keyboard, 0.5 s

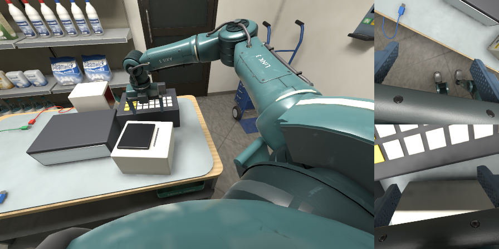R -166 386 474, -2 99 11, 99 0 16, 105. L -467 169 119, -14 94 32, 91 0 41, 99. Base. Head -40 45. Camera 540, 0 71 71, 100 0 0

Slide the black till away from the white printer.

R> a1 f56 w3
